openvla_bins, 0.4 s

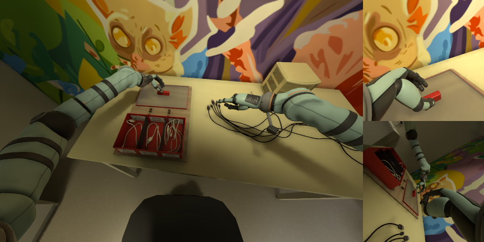R 193 -57 492, -23 15 96, -85 -52 -12, 0, tips 27 65 79, 24 92 102, 5 34 54. L -105 -178 667, 55 49 67, -6 83 -55, 28, tips 12 -19 105, 18 -59 105, 3 -59 105. Base. Head 2 44. Camera 532, -1 -55 -84

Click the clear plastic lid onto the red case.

128 128 128 128 128 128 0 128 128 128 128 128 128 128 128 128 128 128 129 128 128 128 87 128 128 128 128 128 128 128 128 128 128 128 128 128 128
